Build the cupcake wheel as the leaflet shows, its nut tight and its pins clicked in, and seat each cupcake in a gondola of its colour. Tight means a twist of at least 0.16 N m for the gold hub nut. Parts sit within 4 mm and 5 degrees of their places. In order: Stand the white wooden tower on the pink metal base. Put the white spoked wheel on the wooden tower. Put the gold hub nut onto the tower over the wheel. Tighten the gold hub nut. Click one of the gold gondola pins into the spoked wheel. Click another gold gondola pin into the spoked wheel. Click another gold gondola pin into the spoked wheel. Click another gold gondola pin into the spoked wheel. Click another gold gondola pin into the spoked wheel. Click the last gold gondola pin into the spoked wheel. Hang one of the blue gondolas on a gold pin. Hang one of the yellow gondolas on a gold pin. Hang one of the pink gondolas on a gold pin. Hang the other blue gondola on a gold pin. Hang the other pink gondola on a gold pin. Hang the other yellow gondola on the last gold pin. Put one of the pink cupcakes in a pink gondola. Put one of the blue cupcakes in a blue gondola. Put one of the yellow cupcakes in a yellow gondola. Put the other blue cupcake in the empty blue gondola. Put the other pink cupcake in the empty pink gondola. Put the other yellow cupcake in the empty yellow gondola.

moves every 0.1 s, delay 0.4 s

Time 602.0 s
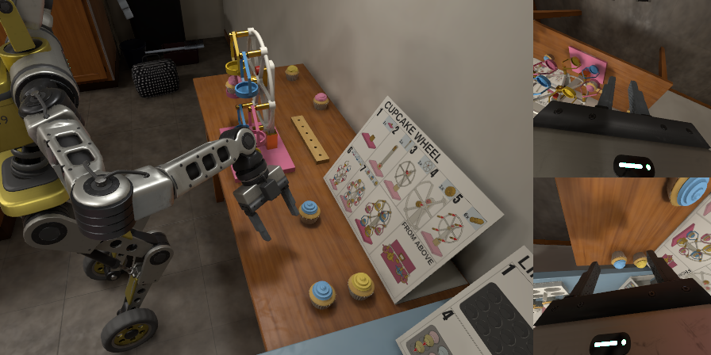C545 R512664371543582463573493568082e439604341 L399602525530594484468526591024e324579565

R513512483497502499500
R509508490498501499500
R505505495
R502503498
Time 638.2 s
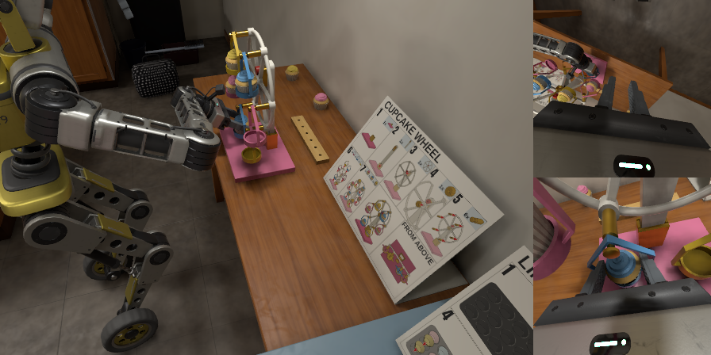C545 R482674491578557525531500405057e461633409 L399602525530594484468526591024e323578565

hold
hold
hold
R500500500500500500514
R500500500500500500506
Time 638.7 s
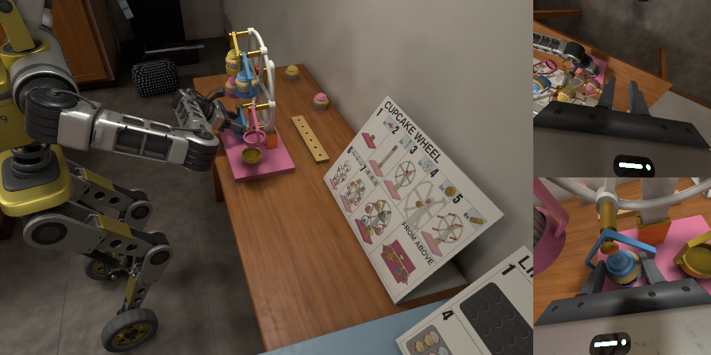C545 R482675491578557525531500405057e460634409 L399602525530594484468526591024e324578565

hold
hold
R498499499
R493497497
R487494495
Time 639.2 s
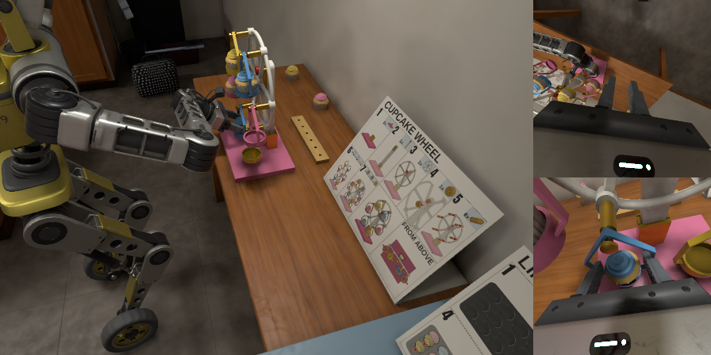C545 R482675491578557525531500405063e460634409 L399602525530594484468526591024e324578565

R480491494
R476489492e501498501
R473486491500499501500
R475481489498497504500
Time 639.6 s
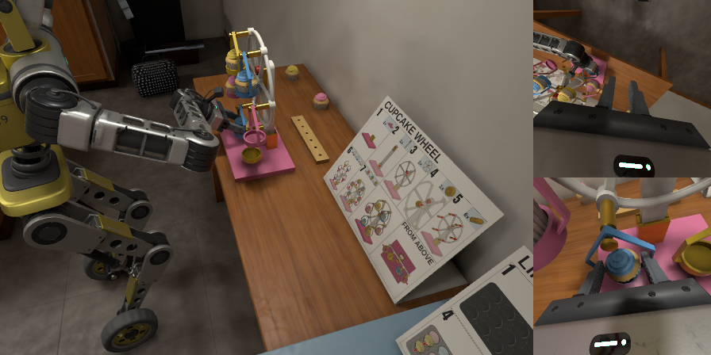C545 R480675490578557525531500405063e460634408 L399602525530594484468526591024e324578565

R479474486496495509500
R484470485495493513500
R489469485495492515500
R493474482494491515500e507480477
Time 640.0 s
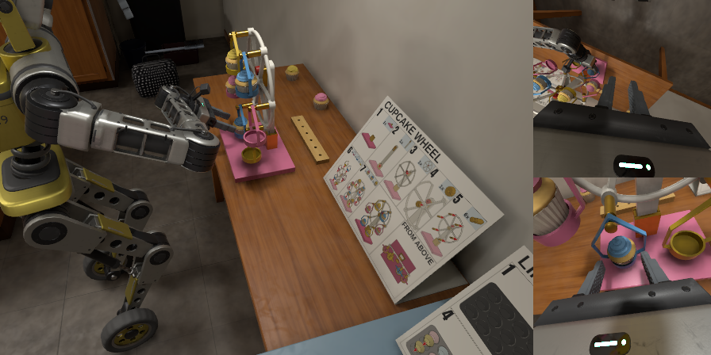C545 R468668486576559527533500406063e461633408 L399602525530594484468526591024e324578565

R496482478494490515500e505481470
R499490473495491516500e501485463
R501497469495491516500
R502503466495491515500
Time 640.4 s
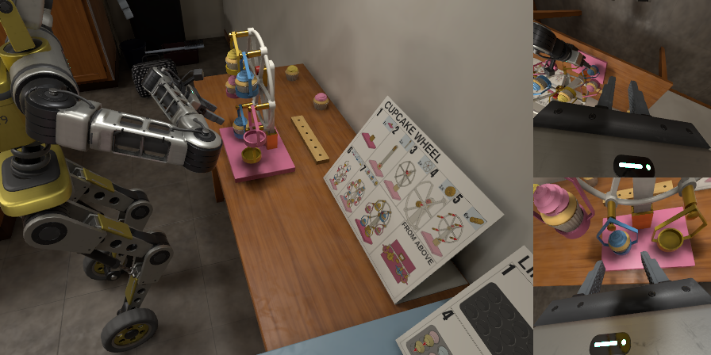C545 R462656479561573530543500410063e464625399 L399602525530594484468526591024e324578565

R503508464494491515500
R504510465495491514500
R505511468496493513500
R505511472496494511500
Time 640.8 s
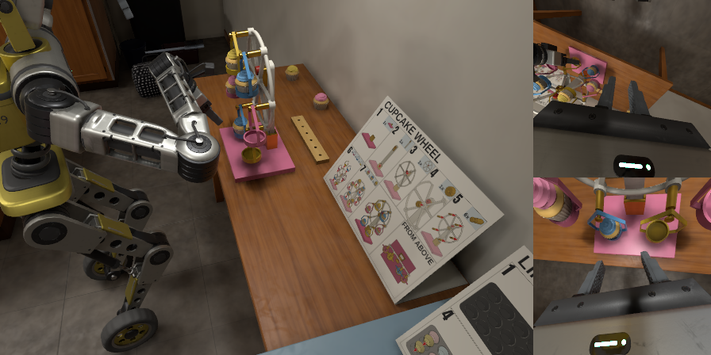C545 R462653467538588530555505417063e463620381 L399602525530594484468526591024e324578565

R504509477497495508500
R503507483498497506500
R502505489498498504500
R501503494
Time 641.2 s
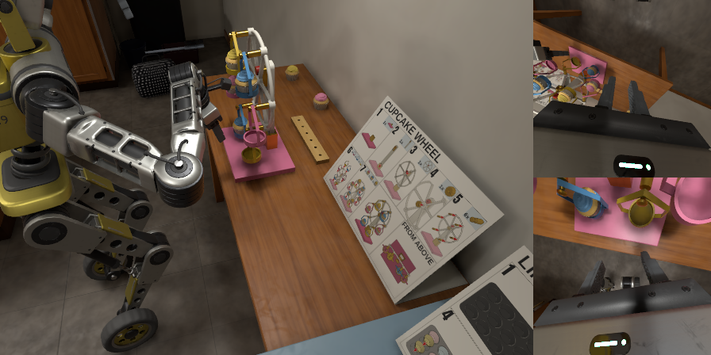C545 R464657452515595527564511424063e457618365 L399602525530594484468526591024e324578565

hold
hold
hold
B501500497
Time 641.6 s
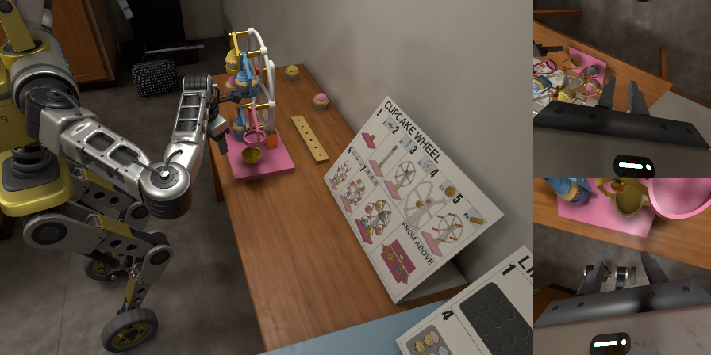C545 R465660445506597524566515427063e455617360 L399602525530594484468526591024e324578565

B502500489
B503500478
B505500466
R500500499 B508500455
L501500500 B509499446
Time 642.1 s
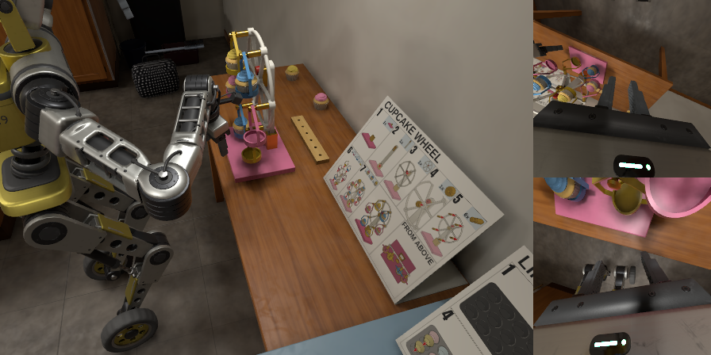C545 R465660444506597524565514426063e454617359 L400602524530594483469526592024e326578565

B510499438
R500500499 L501500499 B511499432
B512500428
B512499426
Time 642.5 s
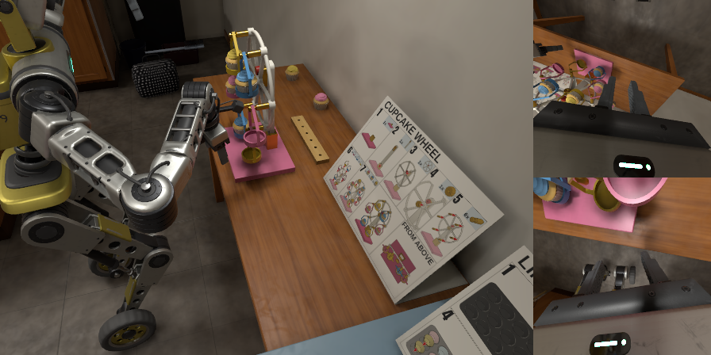C545 R467660430510597523555514418063e445617348 L414602519527594480482526595024e345578569

B512499425
B512499426
B511499429
B511499434
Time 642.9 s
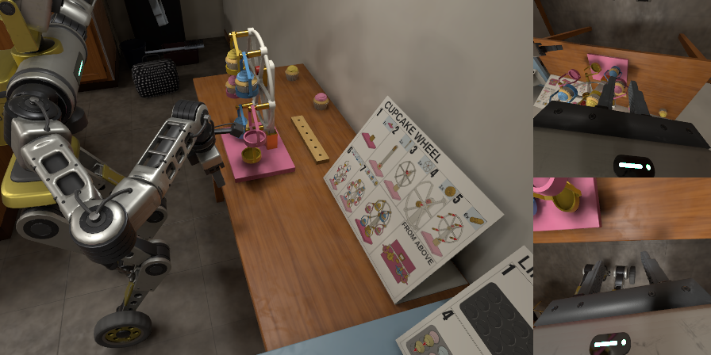C545 R467660410514597521538514409063e426617332 L432602508523594475500526597024e378578570

B510500440
B508500448
B506500458
B505500469
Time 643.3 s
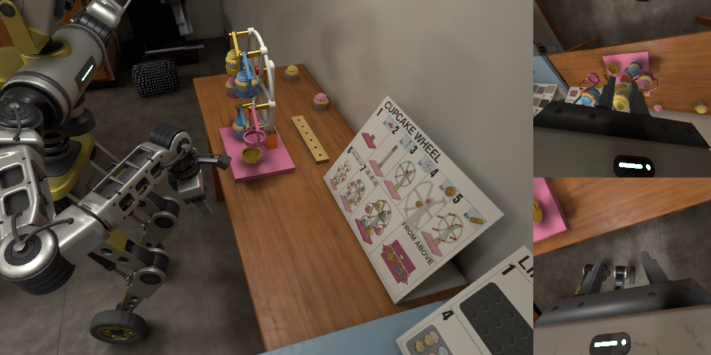C545 R462660388518597517517514402063e405617321 L450602491517594470522526594024e411578564

L499500501 B503500481
R501500501 B501500492
hold
hold
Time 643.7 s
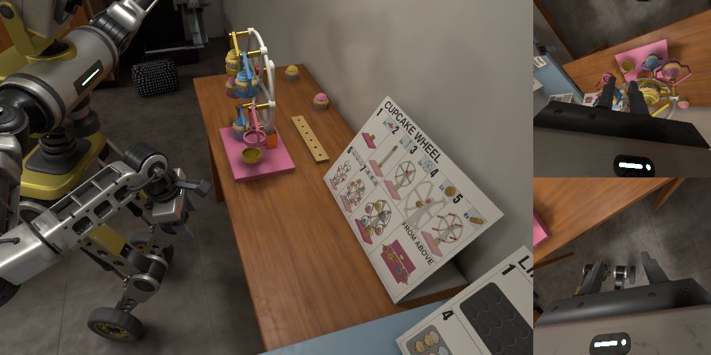C545 R456660374520597514502514401063e391617317 L459602477512594468536526590024e429578557

hold
hold
L501499503499497500540
L502498507498494500540
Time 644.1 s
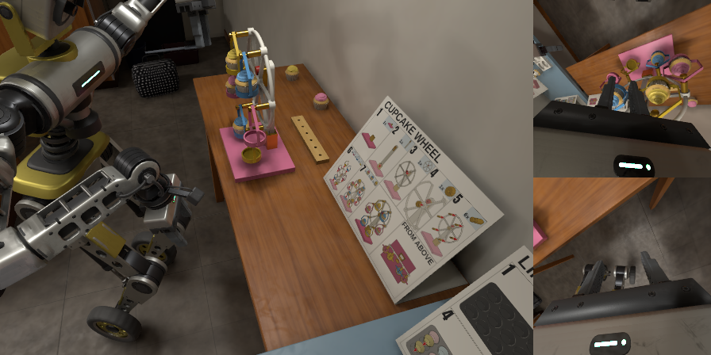C545 R455660372521597514500514401063e390617317 L460602476511594468538526589024e431578556

L503498511496491499540
L505497514495487499525
L506497517494485500500
L507497519493484500500
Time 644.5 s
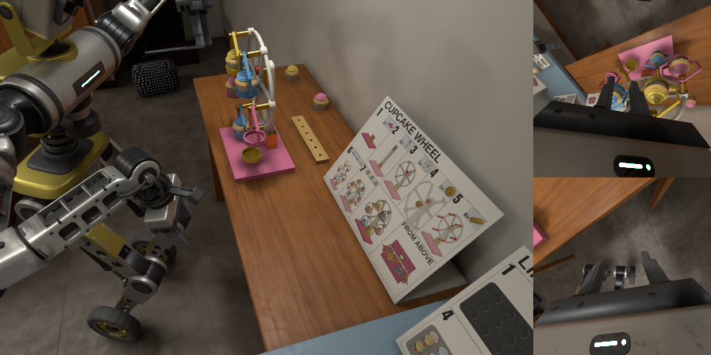C545 R455660372521597514500514401063e390617317 L460601478514593466532528591067e430579557

L508497519493483499500
L508497519494482499500
L508497519494482500500
L509498519494483500500
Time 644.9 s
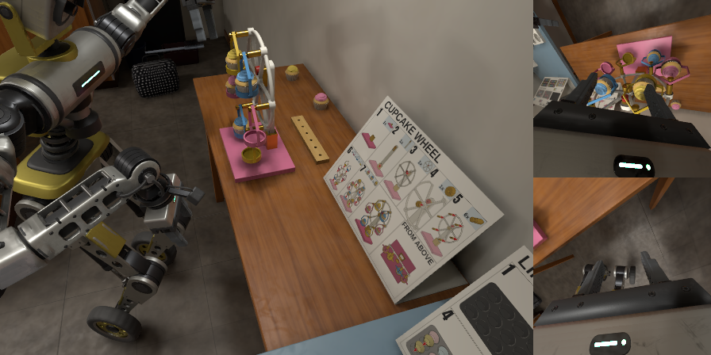C545 R455660372521597514500514401063e390617317 L463600485523589461511537592083e424586562

L510499519494483499500
L510499519494483499500
L511499519494482500500
L512500519494482500500
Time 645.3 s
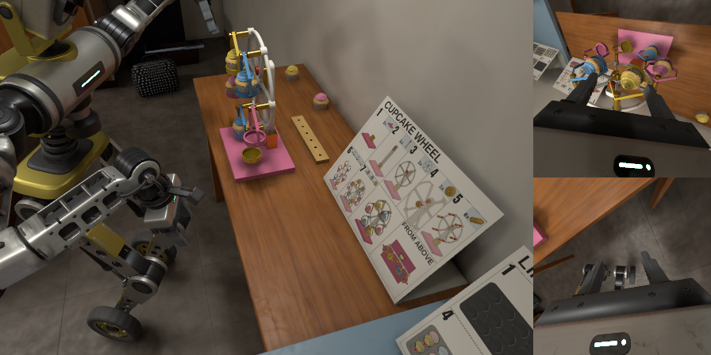C545 R455660372521597514499514401063e390617317 L467599493533586461489545589083e419593566

L512501519494483500500
L513501520494483500500
L514502520494482500500
L515503520494482500500
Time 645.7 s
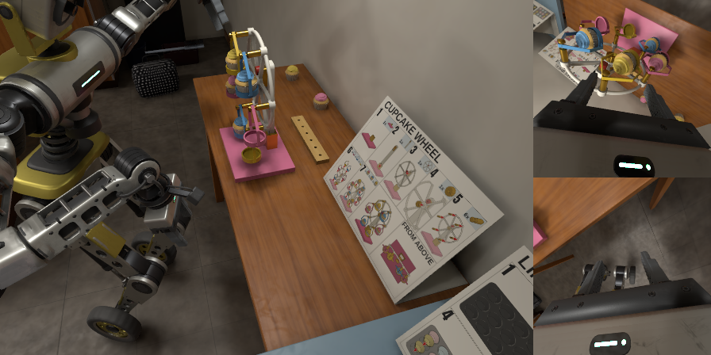C545 R455660372521597514499514401063e390617317 L472599501544582463466553578083e415599568

L515503520494482501500
L516504519495483501500
L517505519495483501500
L518507520495482501500
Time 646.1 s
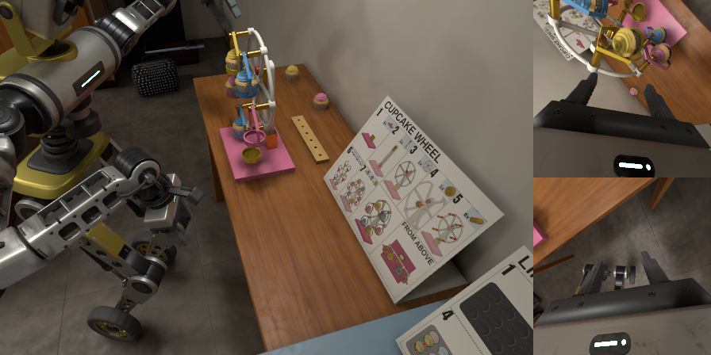C545 R455660372521597514499514401063e390617317 L478600510553579469447559561083e412603568

L519508520495482501500
L521508520495482501500
L522509519495482502500
L523511519495483502500
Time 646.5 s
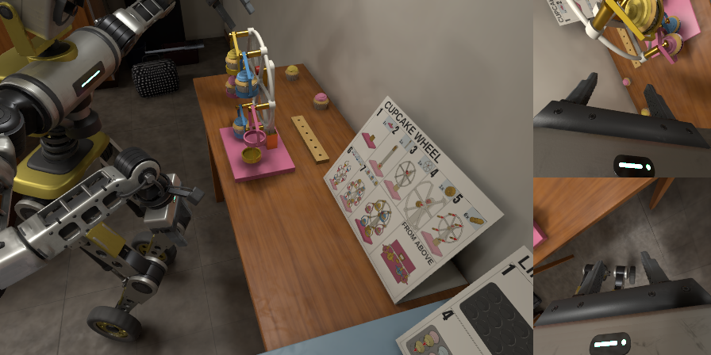C545 R455660372521597514499514401063e390617317 L485602519559578478432562539083e411605569

L525512519495483502500
L526513518495482502500
L526515517495482503500
L524515516495484503500
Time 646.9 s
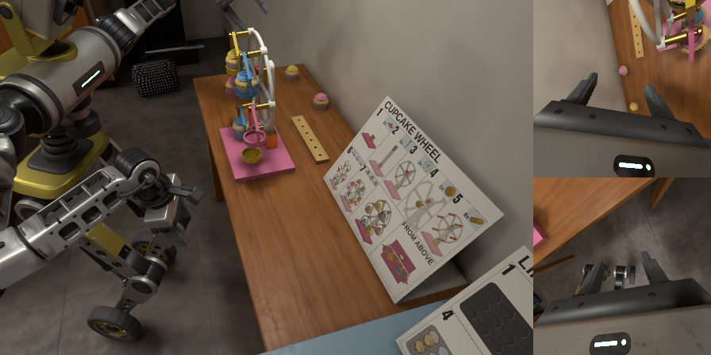C545 R455660372521597514499514401063e390617317 L495606528561578488423563514083e412604568

L515509510497490501500
hold
hold
hold
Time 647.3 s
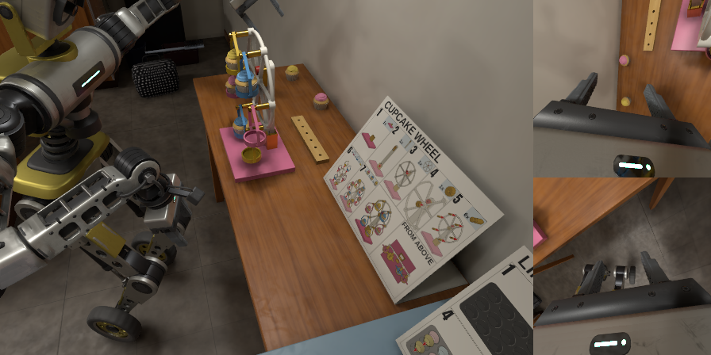C545 R455660372521597514499514401063e390617317 L507613536559580499420559486083e416601567

L511508506497493501500
L522515512494485502500
L525519514493483502500
L523519513493483501500
